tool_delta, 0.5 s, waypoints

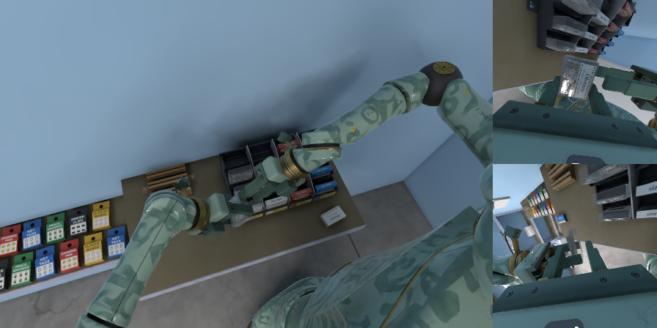R 27 675 289, -67 71 -22, 69 70 19, 40. L 2 706 250, 67 70 23, 67 -71 20, 51. Base. Camera 869, 2 87 48, 100 -3 0

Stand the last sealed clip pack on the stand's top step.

R501500525500500502479 L500500500500500500496 B500500500
